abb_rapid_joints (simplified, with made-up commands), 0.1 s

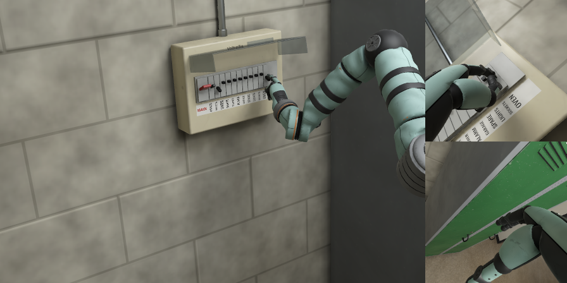R joints 153 39 -79 80 -108 125 -148, 277 43 1582, 0 0 -100, 100 0 0, 81, tips 13 -10 103, 18 89 104, 3 90 105. L joints 126 38 146 104 156 88 4, 501 608 1368, 77 51 -38, -32 -21 -93, 0, tips 28 -66 79, 25 -99 99, 4 -34 54. Torso joints 420. Camera -1021 362 1803, 91 25 -34, 24 -97 -7
T_ROB_R: MoveAbsJ [153.3,39.2,-79.0,79.8,-107.6,125.5,-147.6], v10, fine, tool0;
T_ROB_R: g_MoveTo 80.6;
T_ROB_R: Set_thumb [12.6,-10.3,103.3];
T_ROB_R: Set_index [17.8,89.0,104.3];
T_ROB_R: Set_middle [3.4,89.6,105.3];
T_ROB_L: MoveAbsJ [125.9,38.3,146.2,103.7,155.8,87.8,4.3], v10, fine, tool0;
T_ROB_L: g_MoveTo 0.0;
T_ROB_L: Set_thumb [27.9,-65.7,79.2];
T_ROB_L: Set_index [24.9,-98.7,99.3];
T_ROB_L: Set_middle [4.4,-33.6,53.8];
Set_torso [419.8];

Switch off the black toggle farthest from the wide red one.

T_ROB_R: MoveAbsJ [153.4,39.3,-79.0,79.9,-107.6,125.5,-147.6], v20, fine, tool0;
T_ROB_L: MoveAbsJ [128.8,36.1,144.5,109.4,154.7,90.4,3.8], v300, fine, tool0;
T_ROB_L: Set_thumb [28.0,-65.4,79.2];
T_ROB_L: Set_index [23.9,-85.7,104.0];
